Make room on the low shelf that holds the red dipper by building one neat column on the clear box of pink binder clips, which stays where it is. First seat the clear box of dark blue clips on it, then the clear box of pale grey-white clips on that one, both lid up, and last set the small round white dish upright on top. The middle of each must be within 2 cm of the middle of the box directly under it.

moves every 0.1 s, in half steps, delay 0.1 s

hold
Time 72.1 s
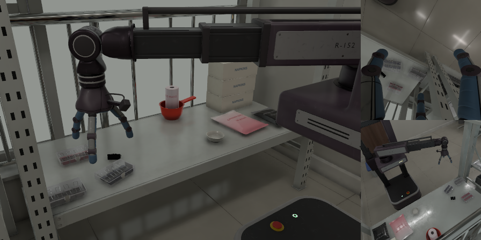C524 R446592423500600500416500446142t500418647i571541647m429541647e471530425

Rt500498499i502501499m498501499
Rt500490495i509505495m491505495
Rt500481488i518510489m482510489
Rt500477483i521512484m479512484
Rt500482485i517510486m483510486
hold
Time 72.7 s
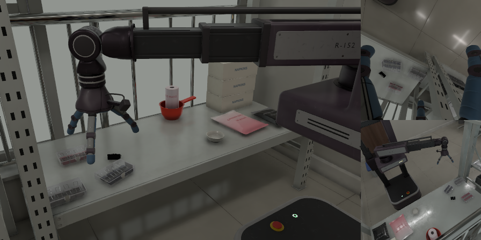C524 R446592423500600500416500446142t500397633i589551635m411551635e471530425

hold
hold
Rt500501501
R499500505499506503500t500506505i494497504m506497504
R498500513500514507500t500512510i489494508m511494508
R498498520498524513500t500511509i490494507m510494507
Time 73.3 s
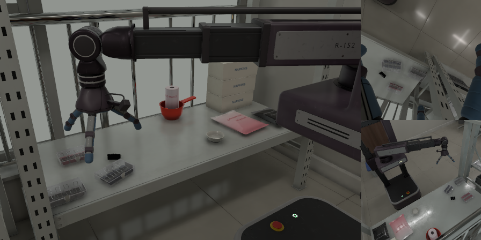C524 R446592424499600500415499447142t500394630i592553631m408553631e471530425

R498498527498532515500t500506505i492495506m508495506
R497496530497536518500t500505503i498499501m502499501
R496496533498540520500t500501500i498499501m502499501
R497494534498542520500t500505503i492495505m508495505
R495494535496542521500t500500501i498499502m502499502
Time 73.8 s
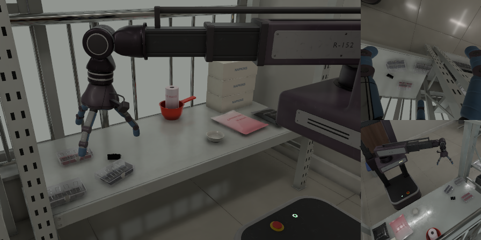C524 R445591429487599500405488470142t500404638i583548637m417548637e477530429

R496492537496542521500t500504502i494496504m506496504
R495490535496540521500t500512505i484491507m516491507
R497488534496540521500t500499500i502501499m498501499
R497486534494542522500t500496498
R498486536493542523500
